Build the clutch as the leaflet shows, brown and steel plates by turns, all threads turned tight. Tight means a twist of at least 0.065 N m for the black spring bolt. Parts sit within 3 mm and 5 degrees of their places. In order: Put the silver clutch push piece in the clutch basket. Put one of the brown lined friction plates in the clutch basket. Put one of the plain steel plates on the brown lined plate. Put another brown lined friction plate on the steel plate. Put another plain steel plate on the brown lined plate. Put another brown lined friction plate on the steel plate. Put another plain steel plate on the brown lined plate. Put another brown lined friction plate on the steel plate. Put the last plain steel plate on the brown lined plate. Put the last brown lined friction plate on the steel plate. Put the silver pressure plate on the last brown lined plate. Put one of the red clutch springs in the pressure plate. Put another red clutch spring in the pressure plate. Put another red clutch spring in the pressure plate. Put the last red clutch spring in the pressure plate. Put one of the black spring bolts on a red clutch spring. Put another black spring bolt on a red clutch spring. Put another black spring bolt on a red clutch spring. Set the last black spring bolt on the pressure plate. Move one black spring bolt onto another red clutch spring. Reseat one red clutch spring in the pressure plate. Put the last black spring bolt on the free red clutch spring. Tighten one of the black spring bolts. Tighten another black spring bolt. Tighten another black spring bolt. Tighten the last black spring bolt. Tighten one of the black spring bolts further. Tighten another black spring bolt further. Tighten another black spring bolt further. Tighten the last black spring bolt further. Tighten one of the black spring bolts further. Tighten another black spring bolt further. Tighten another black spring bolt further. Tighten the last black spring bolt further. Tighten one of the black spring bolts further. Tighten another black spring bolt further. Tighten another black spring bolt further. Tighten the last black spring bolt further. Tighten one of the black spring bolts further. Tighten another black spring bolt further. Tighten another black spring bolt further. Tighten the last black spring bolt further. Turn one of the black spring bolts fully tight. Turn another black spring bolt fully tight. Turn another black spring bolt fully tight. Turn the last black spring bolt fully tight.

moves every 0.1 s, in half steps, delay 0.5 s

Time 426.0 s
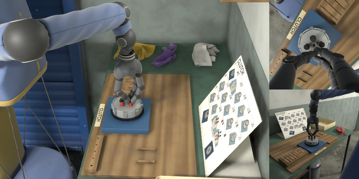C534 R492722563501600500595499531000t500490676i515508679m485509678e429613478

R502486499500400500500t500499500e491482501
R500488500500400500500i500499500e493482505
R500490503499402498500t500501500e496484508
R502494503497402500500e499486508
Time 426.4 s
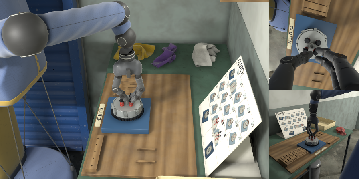C534 R492720563500600500597500525010t500483677i515516678m485516678e427606480

R503494508498400501500
R504496509500400500500e501486512
R502498510500398500500e499482513
R502498513499398498500e503484515
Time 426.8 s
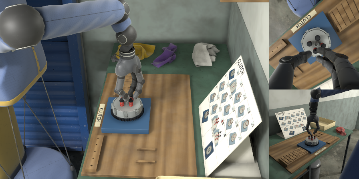C534 R492718562500600501557499582013t500481677i515517678m485517678e426602481

R503496515499400498500e505484518
R503498515500402500500e505484518
R501496516500404500500e508496511
R501496516499404498500e510504508
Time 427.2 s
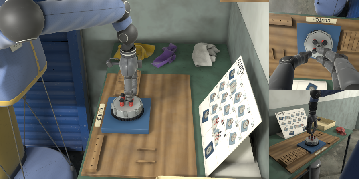C534 R493718563500600501489499599012t500482677i515517678m485517678e426598484

R501498519499400498500e509496513
R501498519498398501500e508486521
R499496520498396501500e505482521
R498496518500394500500e502480520
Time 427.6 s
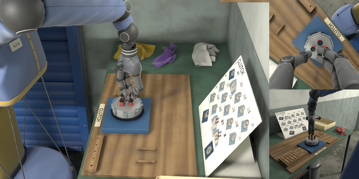C534 R494717566499600501426499568012t500482677i515517678m485517678e427594488

R497496517500392500500e501478519
R499498516499394498500e501480519
R498498514499396498500e498480518
R496496512500396500500e497480517
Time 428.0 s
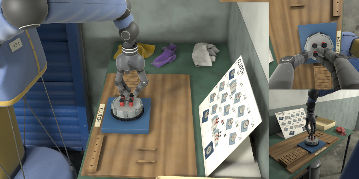C534 R495717569499600500400499503012t500482677i515517678m485517678e429592492

R496498508500400500500e496482515
R495500506500400500500e496482515
R493506505500398500500e498486514
R495508503500398500500e499488513
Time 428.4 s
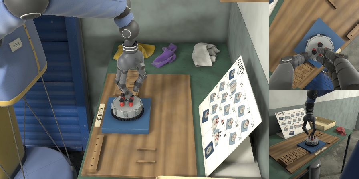C534 R495717572500600500427500432012t500482677i515517678m485517678e429586497

R496510501500398500500t500502500i500498500m500499500e499488513
R496510501499398498500t500505500i500495500m500495500e499488513
R494510499499396498500t500505500e499488513
R496508501500414500500t500505500i500495500m500495500e499490513
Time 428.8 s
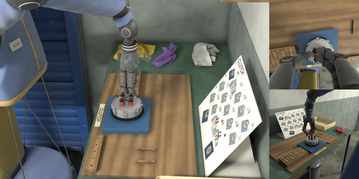C534 R494718573500600500490500400012t500482677i515517678m485517678e428582501

R498504501500450500500t500505500i500495500m500495500e500496507
Rt500501500i500499500m500495500
R498498501i500501500m500495500
Rt500505498i500497499m500497499
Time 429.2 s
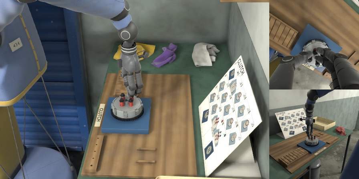C534 R493720573500600500560500420007t500485677i515514678m485515678e427578504

R500498503500516500500t500510496i500493497m500495497
R501498504500554500500t500513494i500491496m500493496
R502498503500586500500t500509496i500494497m500496497
R502496503500600500500t500509496i500494497m500495497e512526482
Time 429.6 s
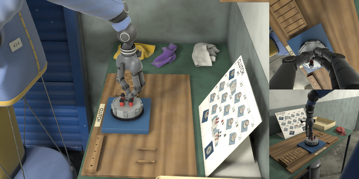C534 R493721573500600500582500442000t500488677i515510678m485511679e427577505

R504496502500602500500t500510495i500493497m500494497
R503496500500602500500t500511495i500492497m500493497
R503496500500602500500e506526481
R502496499500602500500
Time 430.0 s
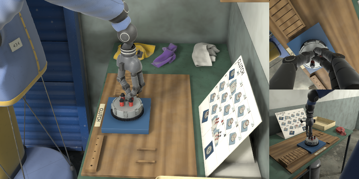C534 R493722573500600500565500424000t500489676i515509678m485509678e428580503

R502496499500602500500
R502496499500604500500e506526481
R499496498500602500500
R499496498500602500500
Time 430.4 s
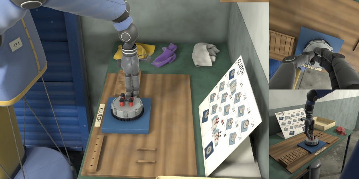C534 R494722574500600500498500400000t500489676i515509678m485509678e430585500

R498496497500604500500e506526481
R498496497500604500500
R496496498500602500500e504522485
R496496498500602500500
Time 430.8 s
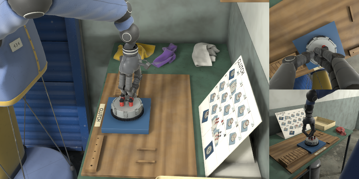C534 R495722573500600500432500427000t500489676i515508678m485510678e431590497

R494496499500602500500
R494496499500602500500e503524483
R493496500500604500500
R493496500500602500500e502522486
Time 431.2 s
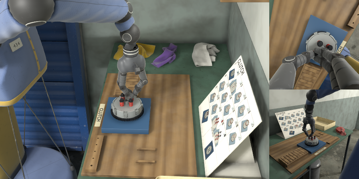C534 R495722572500600500400500492000t500489676i515508678m485510678e432595493

R494496502501602502500
R494496502501602502500e504522488
R492496503500602500500
R493496505500598500500e503520491
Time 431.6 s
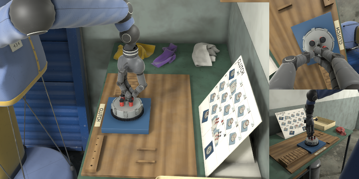C534 R495722572500600500421500561000t500490676i515508678m485510678e432599490

R493496505500598500500e503520491
R495496506500598500500e504520492
R495496506500600500500e504518492
R497496507500598500500e506522491
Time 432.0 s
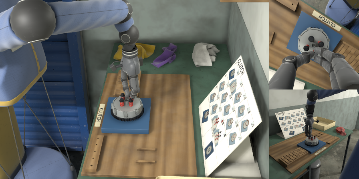C534 R494722571500600501482499598000t500490676i515508678m485510678e433603487

R497496507500598500500
R497496507500598500500e505518494
R499496506502598499500t500505497i500498498m500497498
R499496506502594499500t500497500i500504500m500503500e503516493
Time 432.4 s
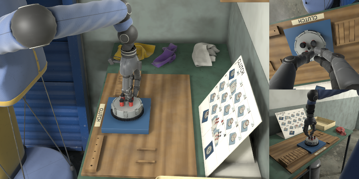C534 R493722571500600500550500587000t500490676i515508678m485510678e433607486

R501492504500542500500t500493500i500508500m500507500
R501484502500468500500t500492501i500509501m500507501
R500480500500418500500t500493501i500508501m500507501e490484500
R499482498500404500500t500497500i500503500m500502500e488478501
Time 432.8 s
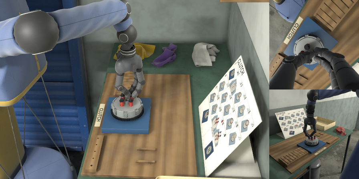C534 R493722572500600500594500534000t500490676i515508678m485510678e434610485

R499484498498400501500e491478504
R499488498497400500500t500501500i500499500e492482503
R500490500499402498500e492484503
R498494501500402500500e492486503
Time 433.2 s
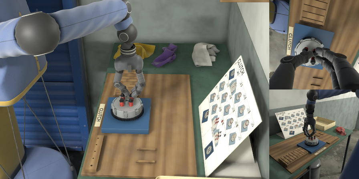C534 R493720572500600500597500523010t500483676i515516678m485516678e434609485

R497496502498400501500
R497496502500398500500e493486505
R495496503500398500500
R492498503500400500500
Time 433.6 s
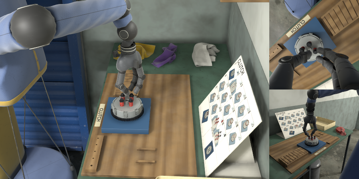C534 R493718572500600500558500581013t500482676i515517678m485517678e432604486

R491498504499398498500e495484506
R489498505499398498500e493480507
R487496506497398500500e494480509
R487496506498398501500e495484506
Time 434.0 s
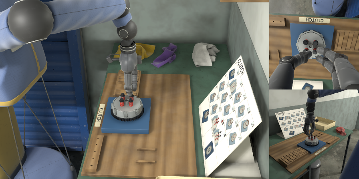C534 R493717571500600501490499600012t500482677i515517678m485517678e430600487

R489496505500398500500e493484507
R487498506500398500500e492486503
R487498506499398498500e493484507
R487496506500398500500e493482507
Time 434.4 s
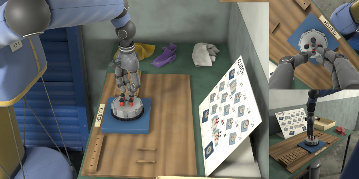C534 R491718572500600500426500568012t500482677i515517678m485517678e429596489

R486496508500398500500e493484507
R487498506500398500500e493486507
R489498505499398498500e493486507
R490496507499398498500e494484509
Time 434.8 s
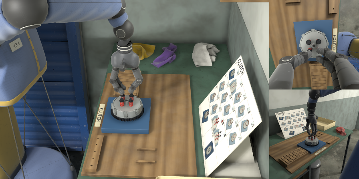C534 R489717573500600500400500501012t500482677i515517678m485517678e428592491

R490498507498398501500e495482511
R492502503498398501500e495486511
R495504503500398500500e496488508
R494508502500398500500
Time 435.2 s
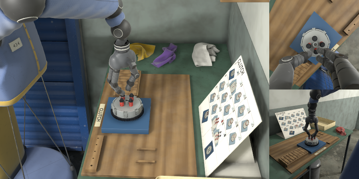C534 R486717574500600500431500427012t500482677i515517678m485517678e426588493

R494510502500398500500t500501500i500499500
R494512502500398500500t500505500i500495500m500496500e500492510
R496510501499400498500e498488511
R497506502499410498500t500505500i500495500m500496500e499490508
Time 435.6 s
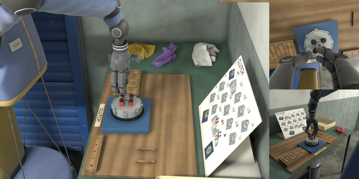C534 R485718574500600500489500401012t500482677i515517678m485517678e425584496

R497504500500446500500t500505500i500495500m500495500
R498500501t500505500i500495500
R498498501500498500500t500500499i500495500m500495500
Rt500502499i500499499m500499500
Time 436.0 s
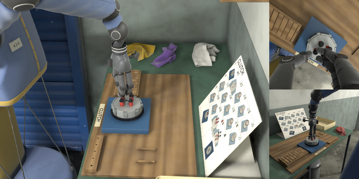C534 R484721574500600500558500419008t500485677i515515678m485515678e425581498

R500498503500512500500t500506497i500496498m500497498
R500498503500550500500t500511496i500493497m500494497
R501496504500584500500t500513495i500491496m500492496e508518490
R502496503500600500500
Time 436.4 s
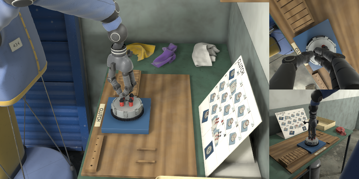C534 R484721574500600500582500442000t500489677i515510679m485511678e424580499

R502496503500602500500
R503496500500602500500e508522487
R502496499500602500500
R502496499500602500500e506520488
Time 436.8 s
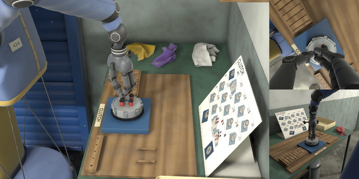C534 R484722574500600500566500425000t500490676i515508678m485510678e425582497

R502496499500602500500
R499496498500602500500
R499496498500602500500e504522485
R499496498500602500500
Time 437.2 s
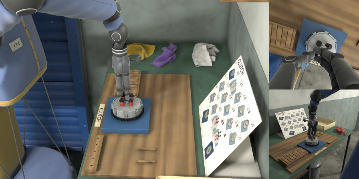C534 R485722574500600500491500400000t500491676i515506677m485511678e427586495

R499496498500602500500e505522487
R496496498501602502500
R496496498501602502500e502520486
R496496498500602500500
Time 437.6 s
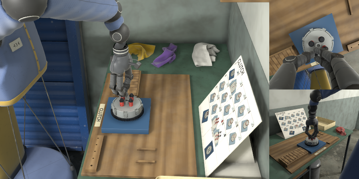C534 R486722574500600500433500426000t500490676i515505677m485511678e428591492

R494496499500602500500
R494498499500602500500e501522484
R494496502501602502500
R494496502501602502500e501518487
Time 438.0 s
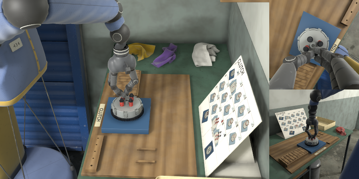C534 R486722573500600500401500490000t500490676i515505676m485511678e428595489

R494496502500600500500
R493496505500600500500
R493496505502598499500e501520487
R493496505502598499500e499516488
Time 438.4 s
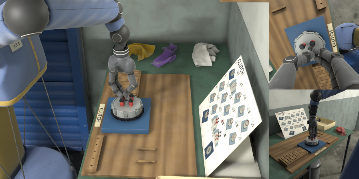C534 R486722572500600500419500559000t500491676i515505676m485511678e429599487

R495496506500598500500e502516489
R497496507500600500500e506522491
R497496507500600500500e503518491
R497496507502598499500
